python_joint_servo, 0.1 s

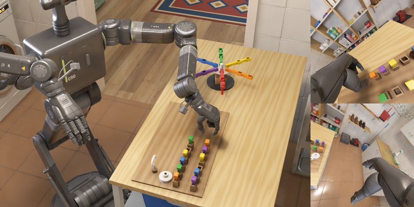R joints -14 135 31 114 106 -55 49, 433 -258 377, 0 0 -100, 100 0 0, 96, tips 15 -12 123, 21 106 124, 4 106 125, -13 107 122, -28 104 102. L joints 90 44 -102 94 51 -75 88, 562 264 114, -1 1 -100, -87 -49 0, 17, tips 15 -24 124, 15 -70 125, 7 -43 74, -10 -40 66, -21 -39 59. Torso joints 374. Base. Camera 1416 -774 1352, -58 51 -63, 68 73 -3
right.servo_j([-0.237, 2.350, 0.537, 1.992, 1.856, -0.957, 0.861])
right.gripper.move(0.096)
right.move_thumb(0.015, -0.012, 0.123)
right.move_index(0.021, 0.106, 0.124)
right.move_middle(0.004, 0.106, 0.125)
right.move_ring(-0.013, 0.107, 0.122)
right.move_little(-0.028, 0.104, 0.102)
left.servo_j([1.575, 0.774, -1.777, 1.647, 0.897, -1.308, 1.538])
left.gripper.move(0.017)
left.move_thumb(0.015, -0.024, 0.124)
left.move_index(0.015, -0.070, 0.125)
left.move_middle(0.007, -0.043, 0.074)
left.move_ring(-0.010, -0.040, 0.066)
left.move_little(-0.021, -0.039, 0.059)
torso.move(0.374)
base.move(0.000, 0.000, 0.000)

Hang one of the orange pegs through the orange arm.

right.servo_j([-0.236, 2.350, 0.537, 1.994, 1.855, -0.956, 0.863])
left.servo_j([1.542, 0.726, -1.778, 1.605, 0.869, -1.289, 1.560])
left.move_thumb(0.015, -0.025, 0.124)
left.move_middle(0.006, -0.043, 0.074)
